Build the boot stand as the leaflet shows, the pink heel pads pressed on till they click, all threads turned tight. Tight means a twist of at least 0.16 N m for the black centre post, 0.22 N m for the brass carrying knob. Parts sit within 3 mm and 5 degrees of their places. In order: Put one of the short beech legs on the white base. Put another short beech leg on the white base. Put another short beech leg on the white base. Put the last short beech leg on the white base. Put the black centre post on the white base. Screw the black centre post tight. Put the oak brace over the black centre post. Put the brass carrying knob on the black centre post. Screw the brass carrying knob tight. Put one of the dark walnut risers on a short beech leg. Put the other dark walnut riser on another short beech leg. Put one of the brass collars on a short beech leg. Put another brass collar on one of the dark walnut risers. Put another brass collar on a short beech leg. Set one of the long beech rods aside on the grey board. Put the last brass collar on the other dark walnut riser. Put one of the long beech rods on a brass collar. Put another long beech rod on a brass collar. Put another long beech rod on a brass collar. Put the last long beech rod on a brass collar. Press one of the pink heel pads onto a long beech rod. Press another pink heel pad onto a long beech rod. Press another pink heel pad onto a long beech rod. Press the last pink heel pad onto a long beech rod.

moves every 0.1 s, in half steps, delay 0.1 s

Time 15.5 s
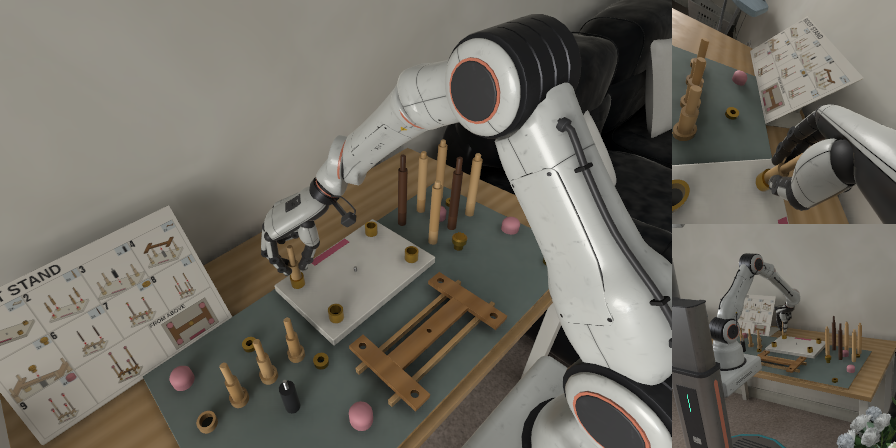C540 R461668416494600503401494492015t522548676i534583678m509586677r486561579l469559572e541542353

R500496500500496500500t500498500i500502500m500502500
R502482501t500498500i500503500m500503500
R503464499499498502500t500498500i500503500m500503500
R503442499t500492500i500510500m500508500r500498505l501498504
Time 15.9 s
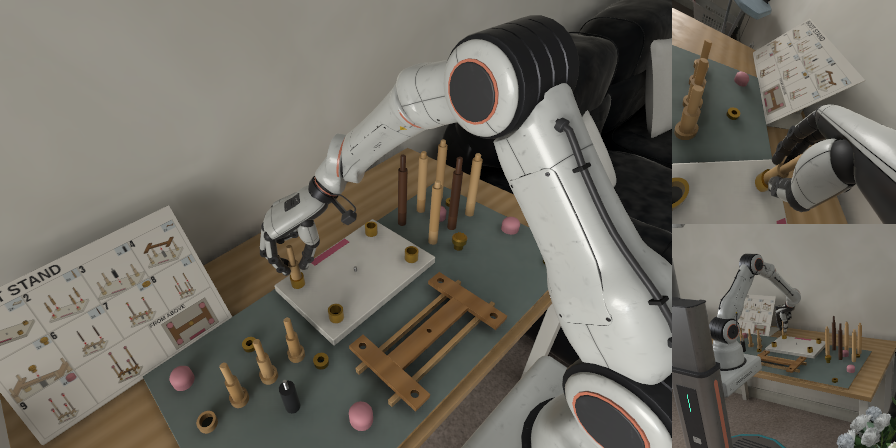C540 R461665416494600502401494489021t522545677i534586678m509588677r486561579l469559572e542541352

R501426498500500500500t500487500i500514500m500513500l500498504
R501416498t499489500i500512500m500510500r500497509l501497508
R500418496r500499506l500499505
R493428476r500500505l500500504
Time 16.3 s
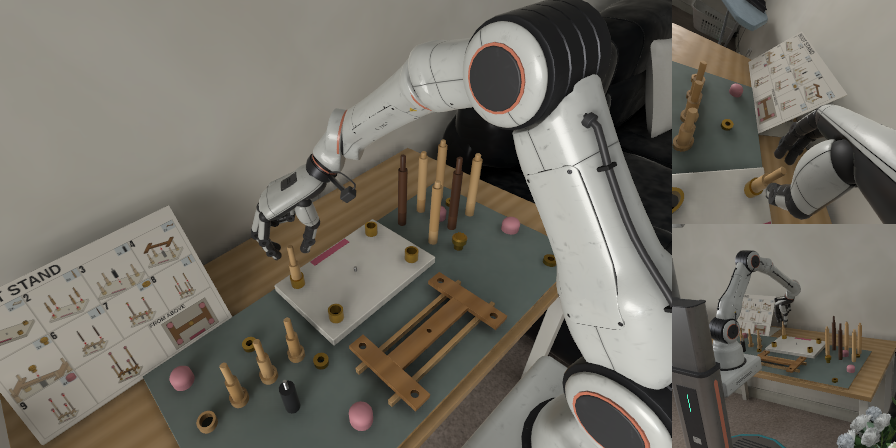C540 R461652416493600502401494489045t522534677i534599678m509600677r486559585l469557577e545537348

R482446449499498497500r500500503l500500502
R472474424499496497500r500500503l501500502
R466498407497496496500r500500503l501500502
R464508402497496496500r500499502l501500502
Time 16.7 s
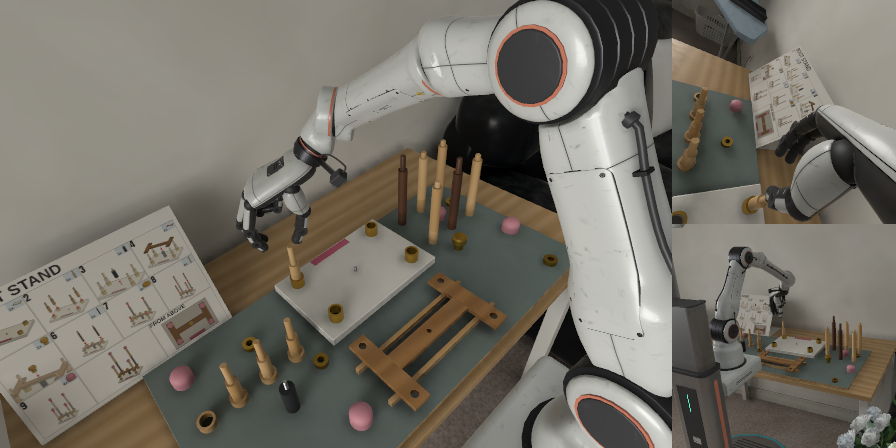C540 R456640404495600502401495487048t521532677i534600678m509601677r486558591l469556582e547530336

R464508402499496497500
R466508403499496497500r500499501l500499501
R467508405498496499500l500499501
R467508405498496499500
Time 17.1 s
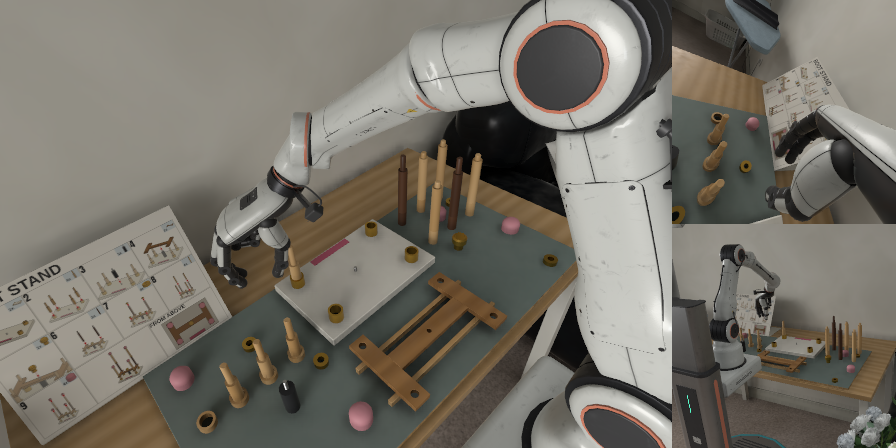C540 R448643382498600501401498485048t521532677i534601678m509601677r486557593l469556584e546528328

R466506403498496499500
R466506403498496499500
R467508405498496499500
R471516419498496499500
